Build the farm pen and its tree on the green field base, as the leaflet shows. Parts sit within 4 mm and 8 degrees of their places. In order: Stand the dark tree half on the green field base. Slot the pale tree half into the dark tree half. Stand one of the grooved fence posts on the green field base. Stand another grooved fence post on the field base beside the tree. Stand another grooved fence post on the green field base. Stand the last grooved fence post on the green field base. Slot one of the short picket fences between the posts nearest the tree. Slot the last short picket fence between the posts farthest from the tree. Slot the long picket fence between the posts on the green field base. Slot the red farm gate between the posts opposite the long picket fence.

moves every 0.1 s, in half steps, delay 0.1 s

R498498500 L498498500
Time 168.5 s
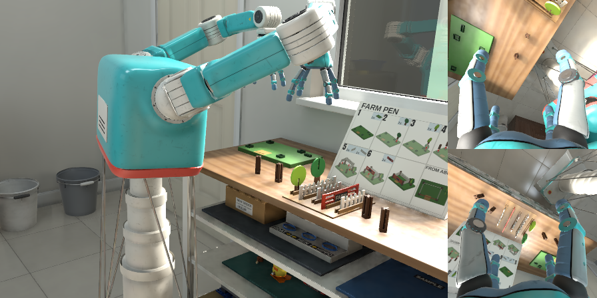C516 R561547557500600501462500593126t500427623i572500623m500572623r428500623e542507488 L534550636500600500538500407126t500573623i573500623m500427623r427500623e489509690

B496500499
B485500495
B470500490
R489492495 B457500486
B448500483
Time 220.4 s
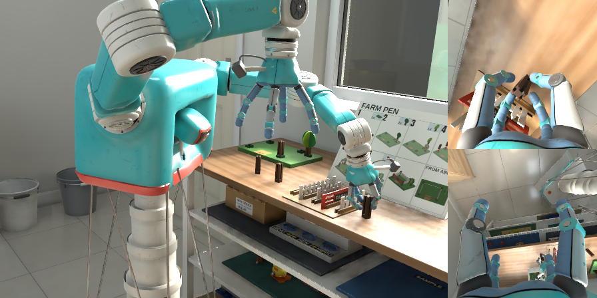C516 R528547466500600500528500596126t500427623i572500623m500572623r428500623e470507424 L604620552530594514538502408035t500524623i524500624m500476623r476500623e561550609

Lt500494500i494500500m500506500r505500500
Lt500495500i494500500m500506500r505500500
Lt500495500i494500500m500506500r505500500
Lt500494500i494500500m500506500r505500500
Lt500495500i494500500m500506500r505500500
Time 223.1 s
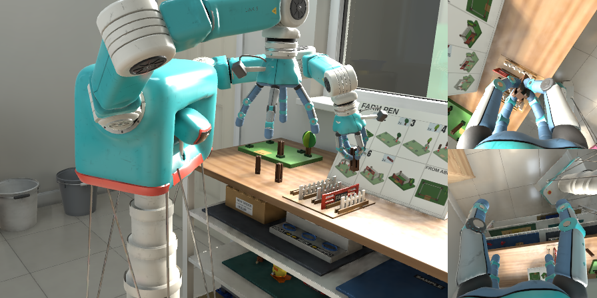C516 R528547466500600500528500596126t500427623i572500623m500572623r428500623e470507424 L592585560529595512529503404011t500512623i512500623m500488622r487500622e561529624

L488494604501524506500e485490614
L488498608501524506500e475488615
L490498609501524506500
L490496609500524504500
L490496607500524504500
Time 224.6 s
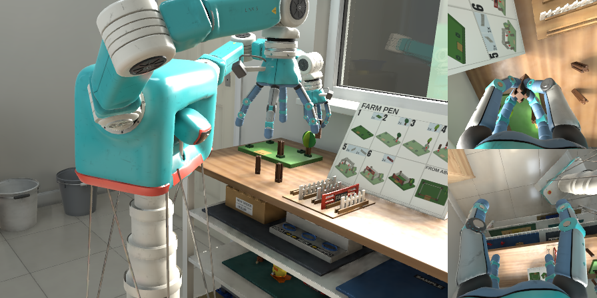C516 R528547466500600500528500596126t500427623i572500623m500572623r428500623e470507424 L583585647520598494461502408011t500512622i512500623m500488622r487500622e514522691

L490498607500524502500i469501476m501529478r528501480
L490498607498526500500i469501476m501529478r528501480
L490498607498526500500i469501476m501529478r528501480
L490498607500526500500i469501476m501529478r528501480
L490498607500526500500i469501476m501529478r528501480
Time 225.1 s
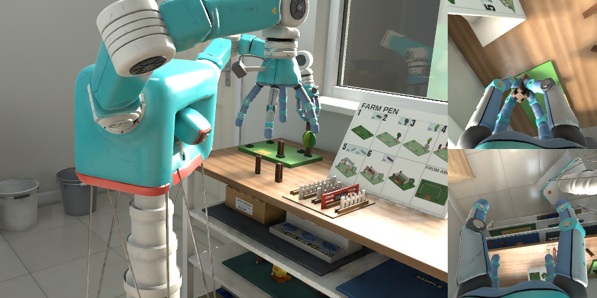C516 R528547466500600500528500596126t500427623i572500623m500572623r428500623e470507424 L580585676517598488441500420011t500512622i512500623m500488622r487500622e501519694

L492498607498526500500i469501476m501529478r528501480
L492500603498524500500i469501476m501529478r528501480
L491506593500522500500i469501476m502529478r528501480
L497522573500520498500i469501476m502529478r528501480
L501542548500516500500i469501476m502529478r528501480
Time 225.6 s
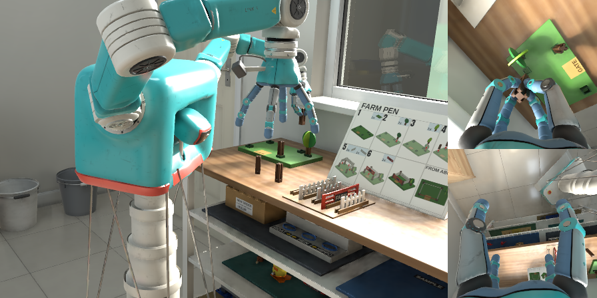C516 R528546466501600500528500596126t500427623i572500623m500572623r428500623e470507424 L578587701515597482425499434011t500512622i512500623m500488622r487500622e502520694

L504560522500508500500i469501476m502529478r528501480
L508570499i469501476m502529478r528501480
L509568489i469501476m502529478r528501480
L507560489i469501476m502529478r528501480
L503542492i469501476m502529478r528501480
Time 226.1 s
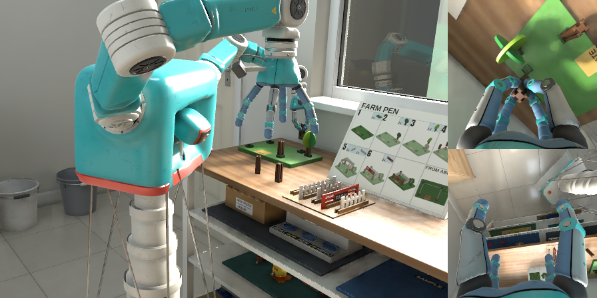C516 R528547466500600500528500596126t500427623i572500623m500572623r428500623e470507424 L580605703514597482423499437011t500512622i512500623m500488622r487500622e509525694

L501524494i469501476m502529478r528501480
L500510496500502500500i469501476m502529478r528501480
Li469501476m502529478r528501480
Li469501475m502529478r528501480
Li469501475m502529478r528501480
Li469501475m502529478r528501480
Li469501475m502529478r528501480
Li469501475m502529478r528501480
Li469501475m502529478r528501480
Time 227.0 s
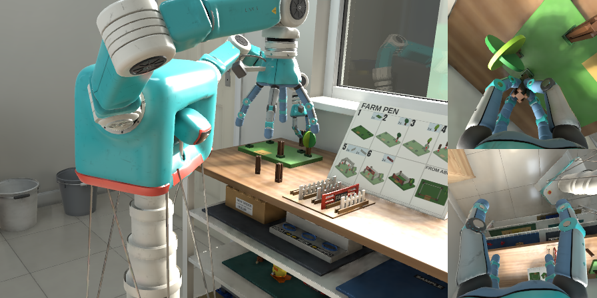C516 R528547466500600500528500596126t500427623i572500623m500572623r428500623e470507424 L581608702514597482422499437011t500512622i512500623m500488622r487500622e510526694

Li469501475m502529478r528501480
Li469501475m502529478r528501480
Li469501475m502529478r528501480
L498506500i469501475m502529478r528501480
L496512498t501478485i469501475m502529478r528501480
L496516496t501478485i469501475m502529478r528501480
L498514498498500502500t501478485i469501475m502529478r528501480
L500514498t501478485i469501475m502529478r528501480
L500514500t501478485i469501475m502529478r528501480
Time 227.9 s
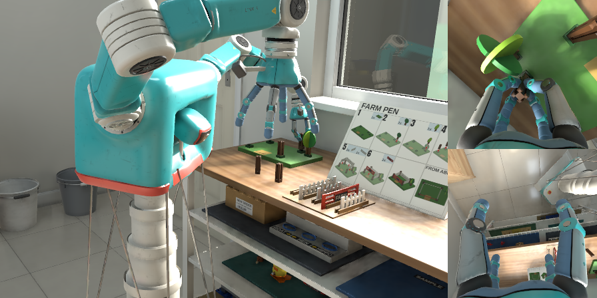C516 R528547466500600500528500596126t500427623i572500623m500572623r428500623e470507424 L580612701513597481422498437011t500512622i512500623m500488622r487500622e512527693

L498512502t501478485i469501475m503529478r528501480
L498512500t501478485i469501476m503529479r528501480
Lt501478485i469501476m503529479r528501480
Lt501478485i469501475m503529478r528501480
Lt501478485i469501475m503529478r528501480
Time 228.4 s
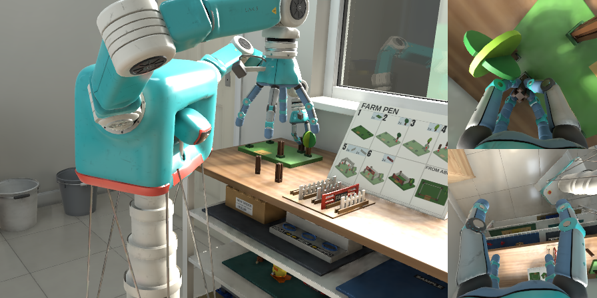C516 R528547466500600500528500596126t500427623i572500623m500572623r428500623e470507424 L580615701513597481422498437011t500512623i512500623m500488622r487500622e513528693

Lt501478485i469501475m503529478r528501480
Lt501478485i469501476m503529479r528501480
Lt501478485i469501476m503529479r528501480
Lt501478485i469501476m503529479r528501480
Lt501478485i469501476m503529479r527501481
Lt501483489i475501483m502523485r522501486
Lt500494497i491500495m501509496r508500496
Lt500501500i501500500m500499500r499500500
Lt500502500i502500500m500498500r498500500
Lt500503500i503500500m500497500r497500500
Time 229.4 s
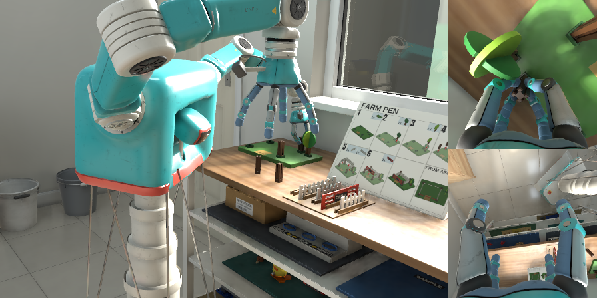C516 R528547466500600500528500596126t500427623i572500623m500572623r428500623e470507424 L580615701513597481422498437015t500514623i514500623m500486623r485500623e513528693

Lt500504500i503500500m500497500r496500500
Lt500506500i507500500m500494500r494500500
Li505500500r496500501
hold
hold
